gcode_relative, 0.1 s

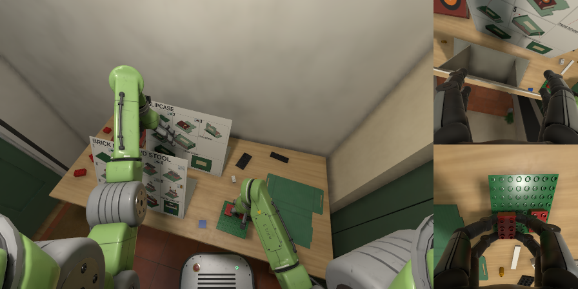R 319 -116 46, 0 0 -100, 31 95 0, 25, tips 18 -18 146, 18 23 146, -18 22 146, -18 -19 146. L 518 234 303, 0 0 -100, -1 -100 0, 126, tips 18 74 147, 18 -74 147, -18 -74 147, -18 74 147. Base. Head 0 55. Camera 103 0 863, 57 0 -82, 0 -100 0

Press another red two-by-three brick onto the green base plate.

T1 G91 G1 X0.0 Y-0.1 Z-3.5 A0.0 B0.0 C0.0 S10.1
